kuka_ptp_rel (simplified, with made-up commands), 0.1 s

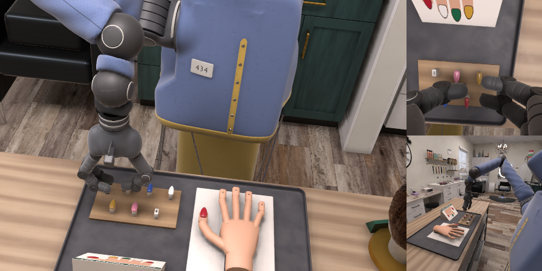R joints 140 35 -122 126 -65 27 -100, 612 -156 90, 7 1 -100, 11 -99 -1, 18, tips 0 -21 158, 15 19 160, -15 19 160. Torso joints 455. Base. Camera 1332 110 936, -74 -9 -66, -19 98 8

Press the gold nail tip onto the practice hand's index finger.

PTP_REL {A1 -0.25, A2 0.02, A3 -0.21, A4 -0.28, A5 -0.14, A6 0.36, A7 -0.40}
